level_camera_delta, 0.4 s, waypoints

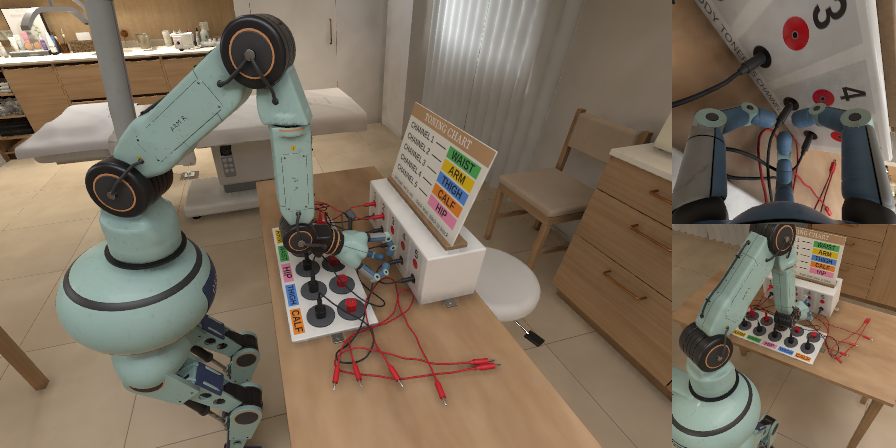R 115 560 645, 83 52 21, 47 -42 -78, 21, tips 0 -19 132, 16 9 132, -16 9 132. Base. Camera 612, -1 57 82, 100 2 0

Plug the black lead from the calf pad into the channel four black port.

R504510501500500500495t500501501i499500500m501499500 B500500500
